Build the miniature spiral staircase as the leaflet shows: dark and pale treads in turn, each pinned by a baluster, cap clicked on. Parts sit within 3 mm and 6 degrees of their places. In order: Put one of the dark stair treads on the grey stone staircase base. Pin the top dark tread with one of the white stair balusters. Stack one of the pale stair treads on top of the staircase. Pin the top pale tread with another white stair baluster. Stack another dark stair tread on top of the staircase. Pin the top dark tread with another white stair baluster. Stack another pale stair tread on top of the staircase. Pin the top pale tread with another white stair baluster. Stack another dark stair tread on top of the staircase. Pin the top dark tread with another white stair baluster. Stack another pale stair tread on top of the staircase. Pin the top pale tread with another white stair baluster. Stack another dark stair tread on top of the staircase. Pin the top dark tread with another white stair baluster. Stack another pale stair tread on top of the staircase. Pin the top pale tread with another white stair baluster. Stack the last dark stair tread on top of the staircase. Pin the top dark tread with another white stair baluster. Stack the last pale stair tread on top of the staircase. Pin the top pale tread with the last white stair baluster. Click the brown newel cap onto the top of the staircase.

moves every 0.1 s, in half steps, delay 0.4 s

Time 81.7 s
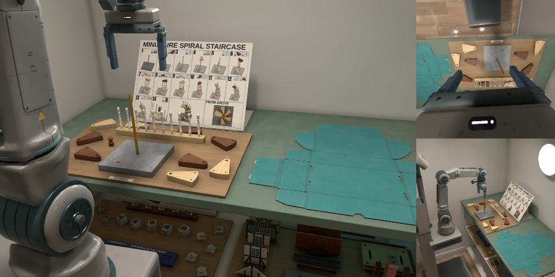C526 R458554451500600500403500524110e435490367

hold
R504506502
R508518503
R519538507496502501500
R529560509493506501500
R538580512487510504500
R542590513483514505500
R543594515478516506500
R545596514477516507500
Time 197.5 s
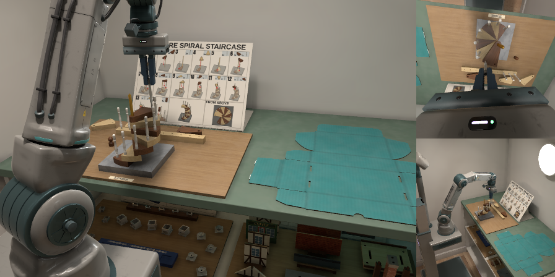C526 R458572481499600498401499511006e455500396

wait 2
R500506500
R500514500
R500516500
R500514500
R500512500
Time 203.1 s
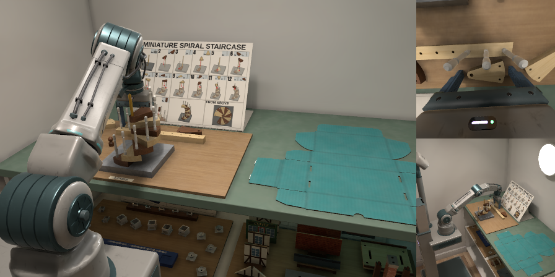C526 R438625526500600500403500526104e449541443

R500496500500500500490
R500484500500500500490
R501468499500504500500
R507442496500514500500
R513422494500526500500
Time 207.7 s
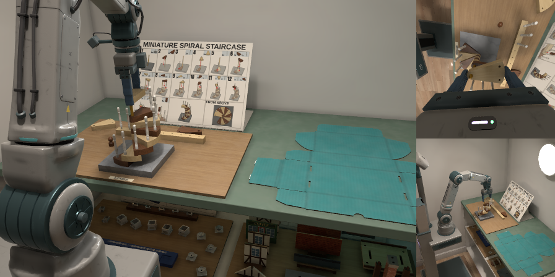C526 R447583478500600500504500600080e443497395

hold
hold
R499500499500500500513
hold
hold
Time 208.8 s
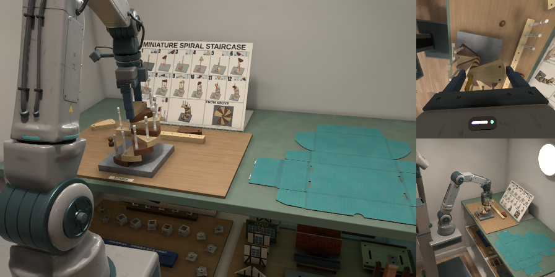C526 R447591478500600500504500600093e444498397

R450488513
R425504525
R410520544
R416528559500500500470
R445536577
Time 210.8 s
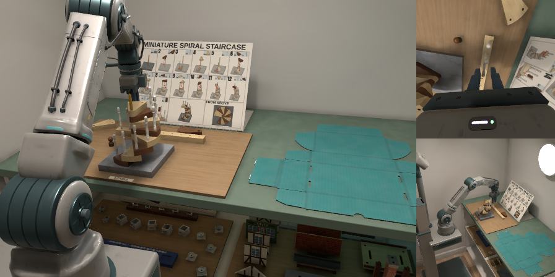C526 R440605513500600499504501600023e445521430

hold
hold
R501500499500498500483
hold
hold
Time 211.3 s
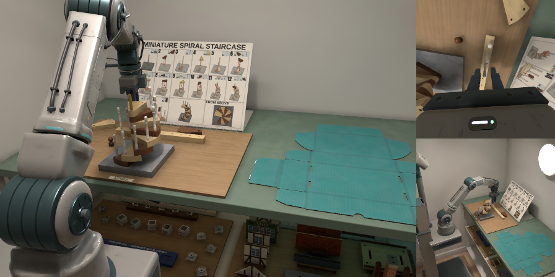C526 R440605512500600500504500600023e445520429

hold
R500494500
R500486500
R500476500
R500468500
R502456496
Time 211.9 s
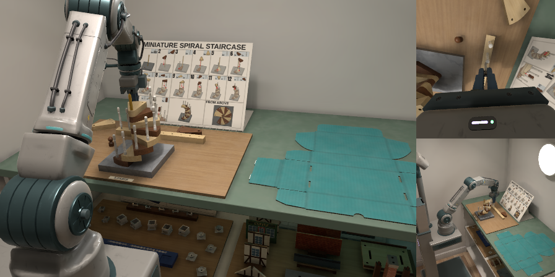C526 R440605512500600500504500600006e445520429

R504440486500502500500
R507422475500504500500
R509410465500504500500
R511406458500504500500
R511406450500506500500
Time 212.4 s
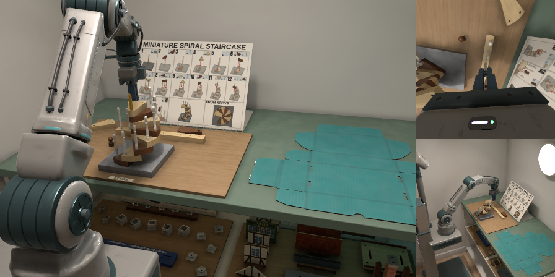C526 R440597511500600500504500600006e444518427

R511408444500506500500
R514412438500506500500
R516426434499504501500
R516446431499504501500
R514474441
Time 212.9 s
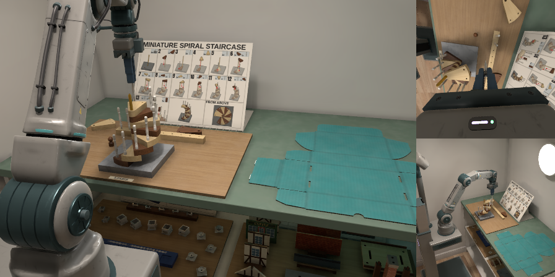C526 R442574501500600500508500600006e443508415

R509504459
R505524479
R503530492
R501524499
R500512500
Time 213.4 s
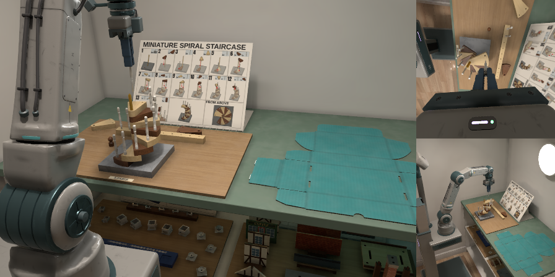C526 R446560485500600501511499599006e442498398

hold
hold
hold
R508500503
R514500506
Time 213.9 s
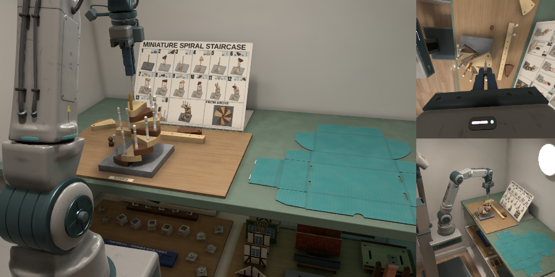C526 R446566483500600500511500599006e442497396

R521502511499500501500
R524502511e518508514
R519506509500500503500
R514508506
R506508503
R501508501
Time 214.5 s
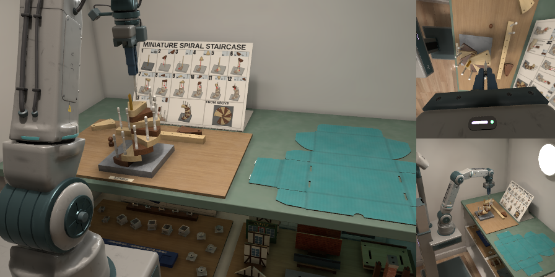C526 R448566484499600500511500599006e443498398

R500508500
R500508500
R500506500
R501504499
hold
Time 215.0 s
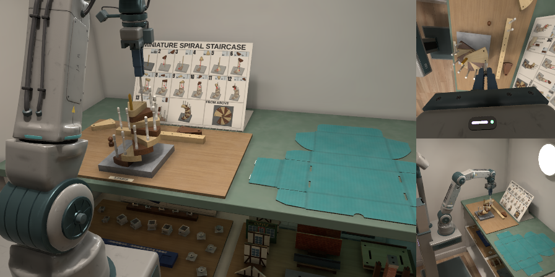C526 R452568485498600499511501599006e445499399

hold
R499500499
hold
hold
R500506500
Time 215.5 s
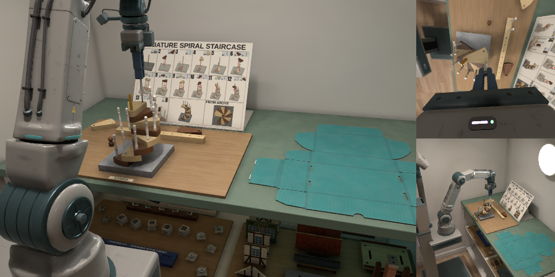C526 R452569485498600499511501599006e445499399

R500512500
R500514500
R500514500
R500512500
R500510500
R501508499501500499500
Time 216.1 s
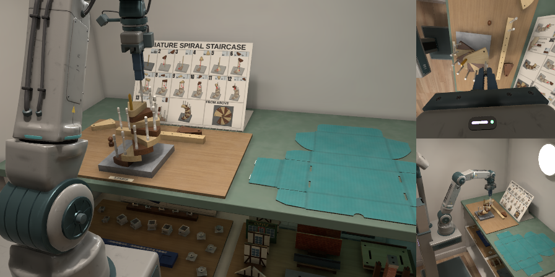C526 R451570485498600499511501599006e445499399

R500506497
R500502497503500500500
R499500499
hold
hold
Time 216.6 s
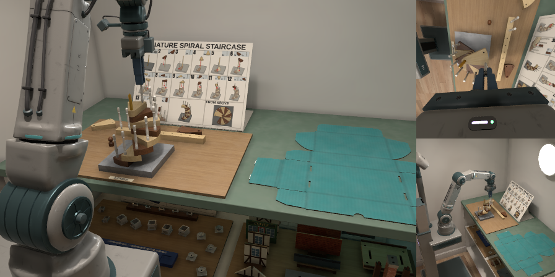C526 R451573485499600500511500599006e445499400

hold
R499500501
hold
R500500500500500500517
hold
hold
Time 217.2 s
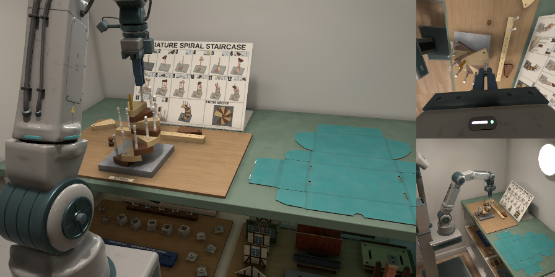C526 R451573485499600501511499599006e445499399

hold
R500498500
R500486500
R500474500
R504466504
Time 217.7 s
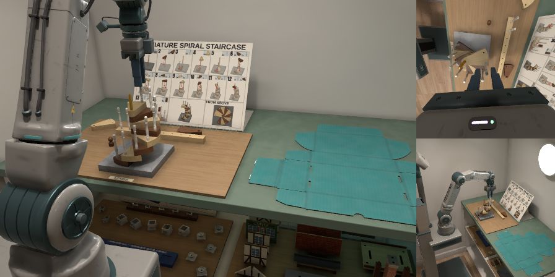C526 R451574485499600501511499599023e445499399

R514468512499496499500
R533490527499486499500
R549516542500474500500
R557538548500458500500
R554550548500444500500
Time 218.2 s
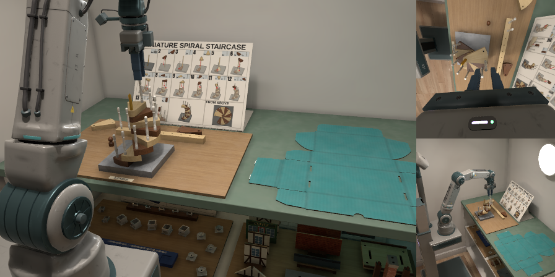C526 R452568486499600501511499599023e445499398

R550558544500438500500
R546562539500436500522
R543566536501438499500
R539568535501438499527
R538572530501438499500
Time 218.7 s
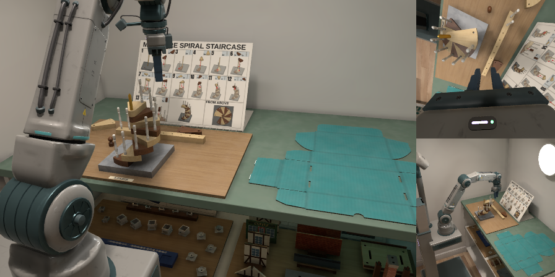C526 R463573495499600500482500598023e452505409

R535576530500436500526
R531576526500436500500e541548530
R527580524501438499506
R525582518501448499500
R518580516500460500500
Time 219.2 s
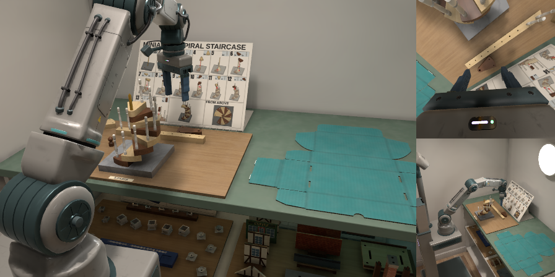C526 R474591504499600500432500574071e461516420

R509564510500476500500
R506542503
R501520499501498499500
hold
hold
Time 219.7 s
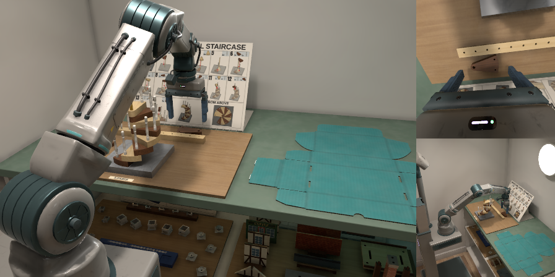C526 R481613510500600499405500530103e470528427

hold
R501510501
R503522500
R503532500
R500532500
R500524500
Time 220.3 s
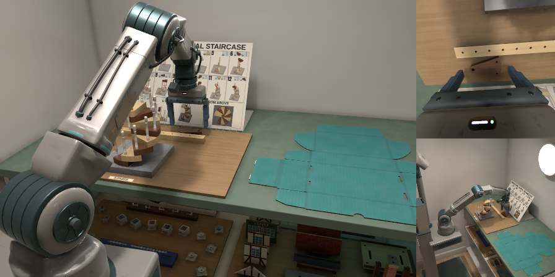C526 R482617510500600500404500528103e471530429

R500516500
hold
hold
R500498500500500500460
R500498500500500500460
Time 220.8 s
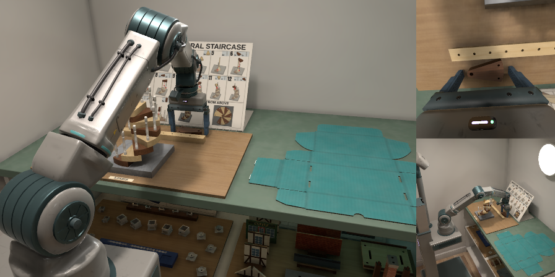C526 R482623511500600500404500528103e471533430

R500500500500500500460
R500500500500500500490
R500498500500500500490
R500486500500500500490
R500470500
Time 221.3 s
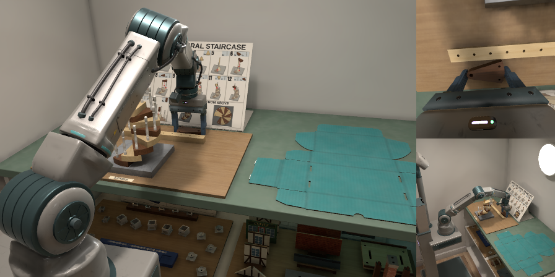C526 R482624511500600500404500528081e472533431

R497444497500504500500
R495420494500508500500
R488400489500514500500
R482394486500520500500e483456469
R475394482500526500500
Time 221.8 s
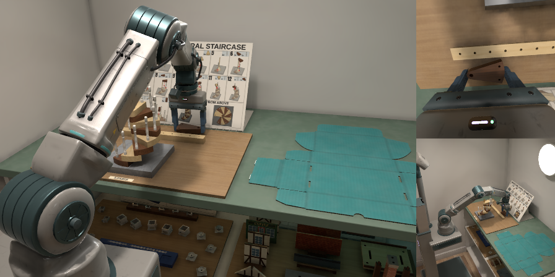C526 R482620511500600500404500528080e471532430

R470396476499528501500
R463398471499530501500
R458402468500530500500
R451408461500530500500
R444414456500530500500
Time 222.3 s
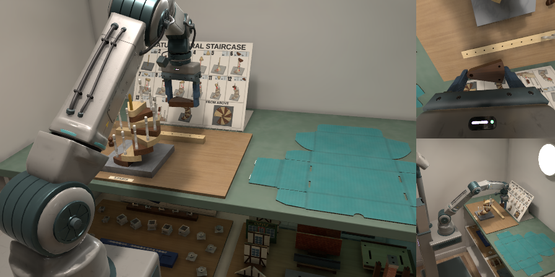C526 R479598508501600500409500542080e467521423

R437422452499530501500
R432434446499530501500
R424452440499530501500
R418468436500530500500
R416492433500530500500
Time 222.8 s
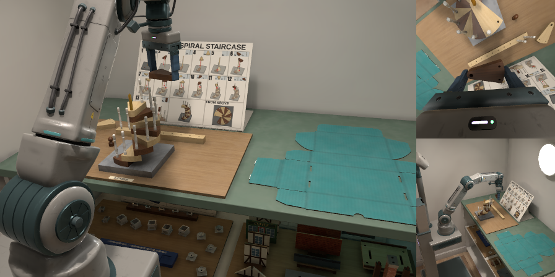C526 R467573499500600500424500565080e457509412

R418512434500526500500
R425532441499520501500
R436542450499514501500
R456540467
R474528480
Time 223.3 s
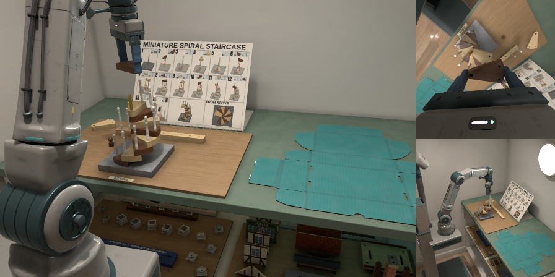C526 R444563482500600500446500584080e445498396

R489514491
hold
hold
hold
R508500503
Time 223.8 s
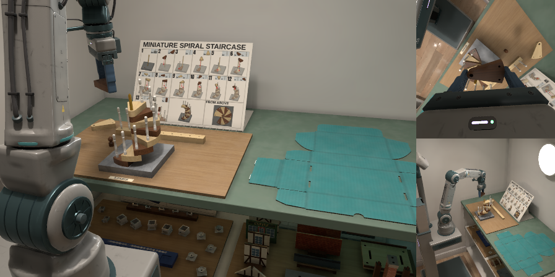C526 R432571473500600500453500588080e439494388

R515500508
R525500513
R530502516
R533502516500502500500
R533502516
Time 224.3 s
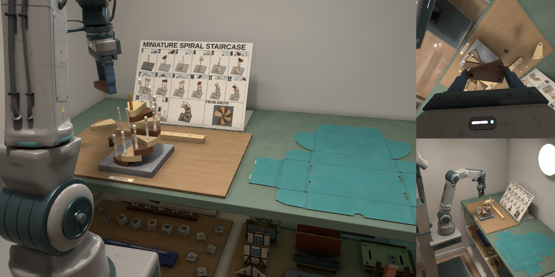C526 R432572472500600500453500588080e439494387

R529506514
R524512511
R514514506
R504514502
R500514500
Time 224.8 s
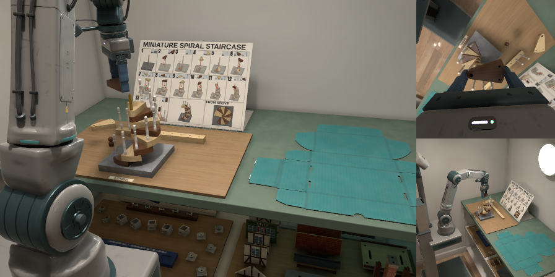C526 R441572476500600500454500589080e442495391

R499516499
R500526500e510502505
R500538500
R500540500
R500536500
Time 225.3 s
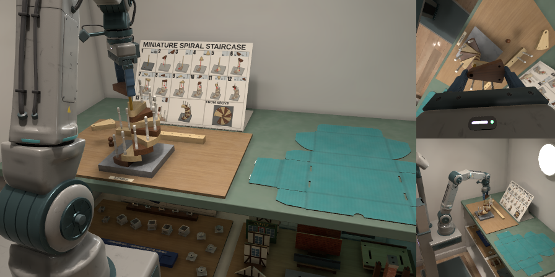C526 R443576477500600500454500589080e443496393

R500524500
R500514500
hold
hold
hold
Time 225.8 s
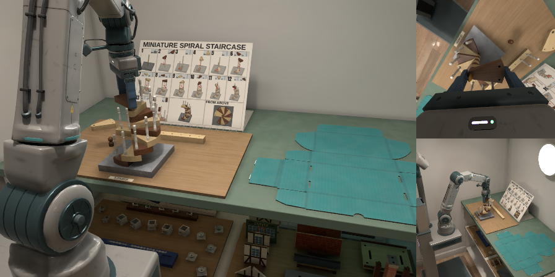C526 R443585477500600500454500589080e445497395

R500500500500500500513
hold
hold
hold
R500492500
R500478500
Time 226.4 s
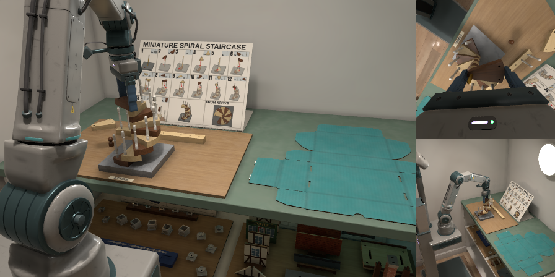C526 R443586477500600500454500589094e445497395

R499458501500496500500
R497438503500492500500
R488430508500478500500
R475434514500462500500
R463458528500448500500
